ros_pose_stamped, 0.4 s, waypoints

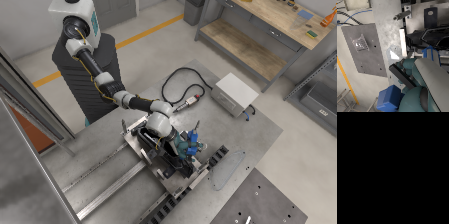R 606 -708 451, 99 -14 -9, -11 -20 -97, 66, tips 4 17 125, 28 107 123, 4 89 119, -14 74 123, -27 84 109. Base. Camera 394 -947 1182, 11 50 -86, 99 -2 11
pose: {position: {x: 0.6055, y: -0.7076, z: 0.4507}, orientation: {x: -0.538, y: 0.504, z: -0.555, w: 0.385}}
gripper: {position: 0.0658}
thumb: {thumb_x: 0.0039, thumb_y: 0.0173, thumb_z: 0.1252}
index: {index_x: 0.0279, index_y: 0.1073, index_z: 0.1227}
middle: {middle_x: 0.0035, middle_y: 0.0888, middle_z: 0.1186}
ring: {ring_x: -0.0140, ring_y: 0.0739, ring_z: 0.1233}
little: {little_x: -0.0267, little_y: 0.0843, little_z: 0.1092}
base: {forward: 0.0000, left: 0.0000, turn_left: 0.000}

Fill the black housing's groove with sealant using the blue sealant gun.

pose: {position: {x: 0.6038, y: -0.7074, z: 0.4526}, orientation: {x: -0.536, y: 0.508, z: -0.552, w: 0.388}}
gripper: {position: 0.0389}
thumb: {thumb_x: 0.0019, thumb_y: 0.0312, thumb_z: 0.1236}
index: {index_x: 0.0232, index_y: 0.0887, index_z: 0.1265}
middle: {middle_x: 0.0030, middle_y: 0.0770, middle_z: 0.1202}
ring: {ring_x: -0.0128, ring_y: 0.0601, ring_z: 0.1205}
little: {little_x: -0.0229, little_y: 0.0757, little_z: 0.1102}
base: {forward: 0.0000, left: 0.0001, turn_left: 0.000}
